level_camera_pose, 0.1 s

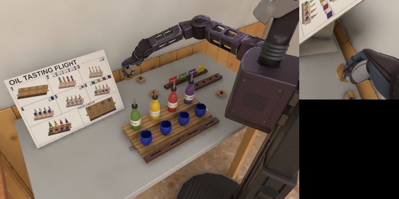R -111 671 955, -1 100 1, -93 -1 36, 7, tips 13 29 103, 20 48 105, 5 49 105, -8 34 48, -18 34 43. Base. Camera 766, 0 66 75, 100 0 0
R472668489499600501407499536007t500500500i500500500m500500500r500500500l500500500 B500500500

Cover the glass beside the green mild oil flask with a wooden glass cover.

R477656482500600500406500534000t501512496i498493497m500494497r499501499l500501500
